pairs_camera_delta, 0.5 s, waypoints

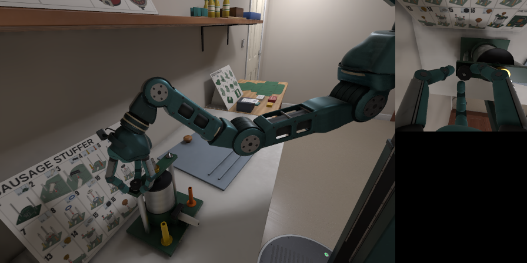R -160 135 492, -4 91 42, 81 -21 54, 36, tips 0 -24 152, 26 15 154, -21 12 153. Base. Camera 1414, -5 -88 -47

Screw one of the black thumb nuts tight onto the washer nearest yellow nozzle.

position x=+8 y=-8 z=+14 rotation rx=+0.0 ry=+0.2 rz=-0.3 grip=-4 thumb thumb_x=+0 thumb_y=+0 thumb_z=+0 index index_x=-4 index_y=-3 index_z=-1 middle middle_x=+1 middle_y=+0 middle_z=+0 | base forward=+0 left=+0 turn_left=+0.1
